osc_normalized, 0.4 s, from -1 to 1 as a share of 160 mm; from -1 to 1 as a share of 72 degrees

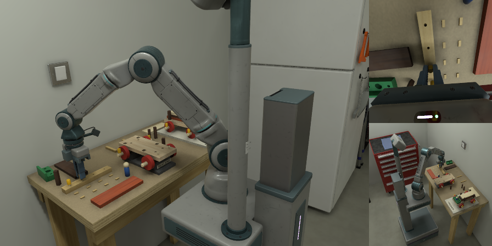R 506 297 41, 0 0 -100, -100 3 0, 12. Base. Camera -415 743 575, 62 -71 -35, -76 -64 -5

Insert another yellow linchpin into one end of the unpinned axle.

[-0.007, -0.015, 0.158, 0.000, 0.000, 0.000, 0.99, 0.000, 0.000, 0.000]
